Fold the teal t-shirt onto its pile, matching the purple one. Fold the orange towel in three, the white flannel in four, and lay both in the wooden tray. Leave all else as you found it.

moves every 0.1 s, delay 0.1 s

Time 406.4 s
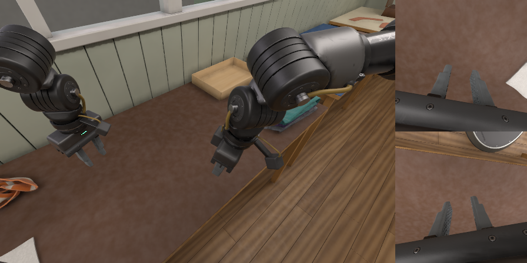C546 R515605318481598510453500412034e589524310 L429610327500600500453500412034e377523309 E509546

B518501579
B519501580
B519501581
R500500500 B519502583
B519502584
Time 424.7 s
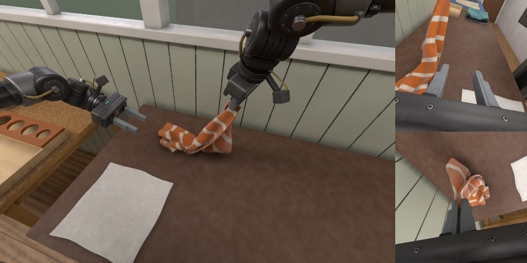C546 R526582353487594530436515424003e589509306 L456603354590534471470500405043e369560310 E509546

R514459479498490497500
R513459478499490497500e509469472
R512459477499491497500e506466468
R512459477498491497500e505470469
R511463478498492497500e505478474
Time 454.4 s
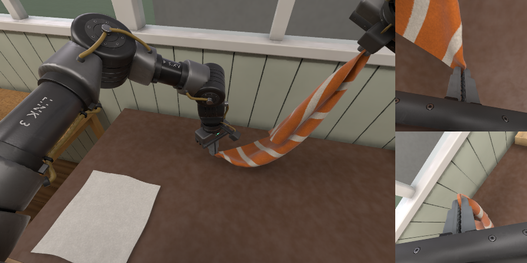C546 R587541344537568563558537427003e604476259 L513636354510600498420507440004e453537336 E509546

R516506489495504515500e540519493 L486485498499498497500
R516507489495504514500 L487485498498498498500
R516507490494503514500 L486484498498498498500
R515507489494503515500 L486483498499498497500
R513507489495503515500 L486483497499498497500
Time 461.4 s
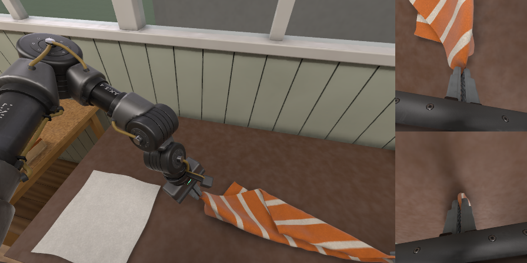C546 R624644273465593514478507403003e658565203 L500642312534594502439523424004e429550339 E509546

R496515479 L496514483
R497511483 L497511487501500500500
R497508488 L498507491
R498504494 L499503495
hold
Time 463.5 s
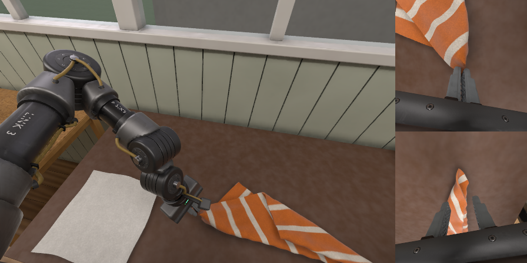C546 R625636268471595512488508401039e658561202 L499647305534594504440524424004e433556340 E509546

R468487526501489495500
R462488529501489496500
R458490531501489496500
R455492532501489495500e498483578
R455494531501489495500e490481581
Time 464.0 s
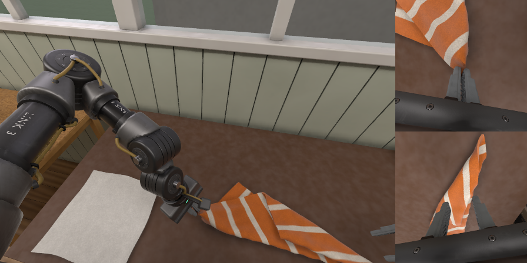C546 R606629283478597508510510401039e661554238 L499647305534594504440524424004e433555340 E509546

R457495530501489495500 L499500500500500499500
R459497528501489496500e476483573
R462499527501489496500e473480566 L500500500
R466500526501490497500e468484558
R466502526500490497500e468490554
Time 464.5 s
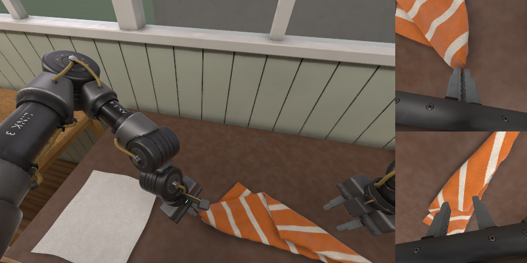C546 R585628297485599506529510405039e648544274 L499647305534594503440525424004e432556339 E509546

R466504525500490497500e467497550
R467506525500491497500e466500545
R467507525500491497500e463500542
R466509525500490497500e463501539
R466511525501490498500e460504535
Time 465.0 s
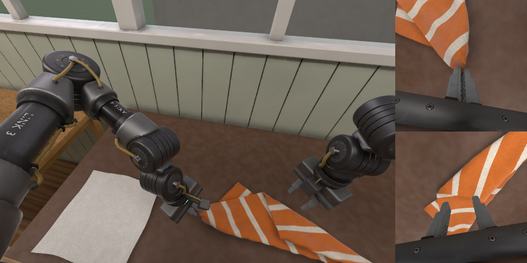C546 R568631310490599503546507411039e629544297 L499648305534594503440525424004e432556339 E509546

R466513525501490498500
R467514525500491497500
R467516525500491497500
R468517523500491497500
R471516521501492498500
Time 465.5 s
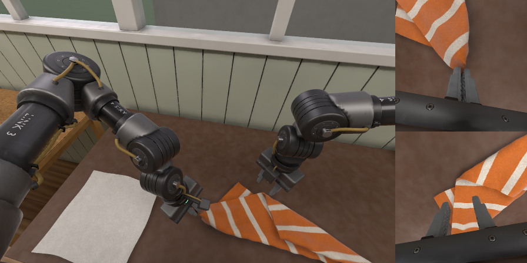C546 R550638323494600501561505421039e608549312 L499648305534594503440525424004e432556339 E509546

R477514517501493498500
R484511512501495499500
R490507507500497499500
hold
hold
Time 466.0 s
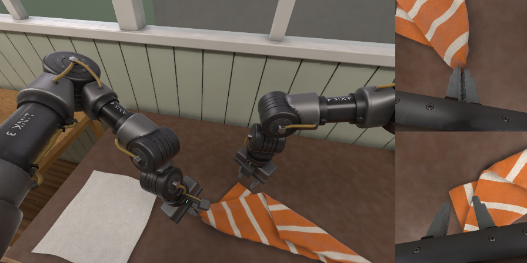C546 R541644330497600501568503427039e597552316 L499648305534594503440525424004e432556339 E509546

hold
hold
R499506501
R497513501500500499503
R496522501
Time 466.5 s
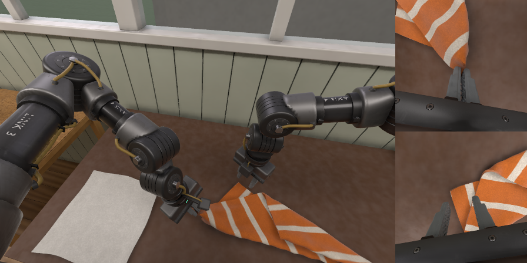C546 R541646330497600501568503427039e596554317 L499648306534594503440525424004e432556340 E509546

R495526502500500499504
R496526502500500499500
R497522501499500498500e488512503
R497518501
R497512501
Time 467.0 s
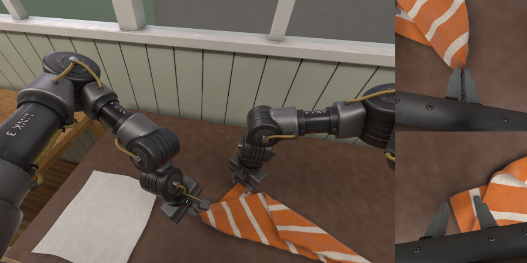C546 R538658331500600500568500427043e591562318 L499648305534594503440525424004e432557339 E509546

R499507500
hold
L500500500
hold
hold
R500502500501500500496
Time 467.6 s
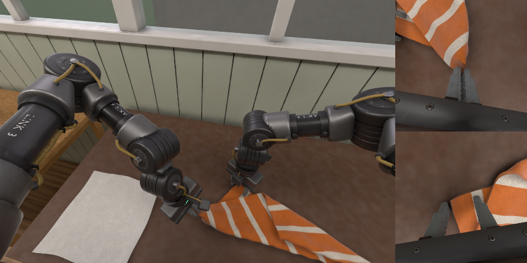C546 R538660331500600500568499427043e590563318 L499649306534594504440525424004e432557340 E509546

hold
R500502499500500501491
R500502499500500501500
R500502499
hold
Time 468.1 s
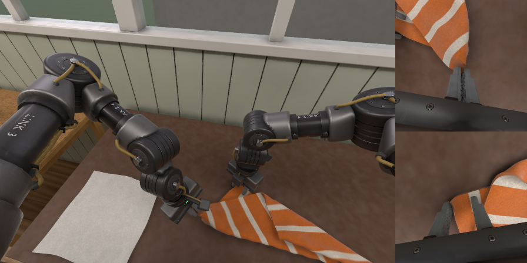C546 R538660331500600500568500427034e590563318 L499649305534594503440525424004e432557340 E509546

R500502499500500500495
hold
hold
hold
R500502499500500501495
R501502499
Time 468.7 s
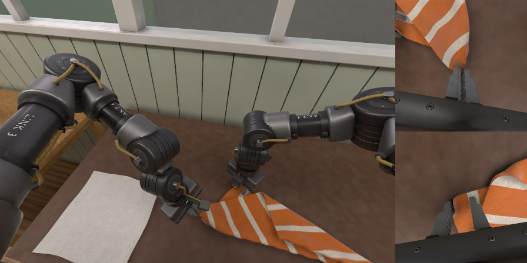C546 R539660331501600500568499427025e591563318 L499649306534594503440525424004e432557340 E509546

hold
hold
R500502499500500500495
R501502499
hold
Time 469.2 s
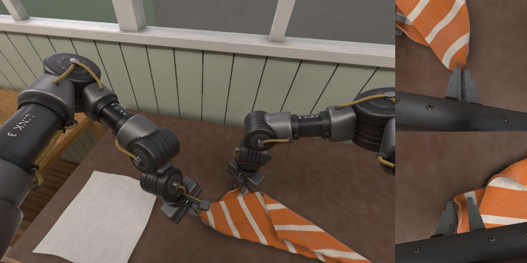C546 R539660330500600500568500427020e591563318 L499649306534594504440525424004e432557340 E509546

R501502499500500500494
hold
hold
R501502499500500500494
hold
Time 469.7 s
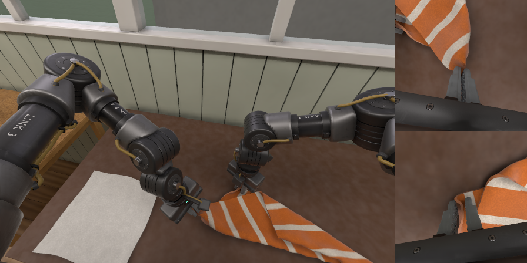C546 R539660330500600500568500427011e591563318 L499649305534594503440525424004e432557340 E509546

R502502499
R502502499500500500497
R502502499500500500497
hold
R502502499500501500495
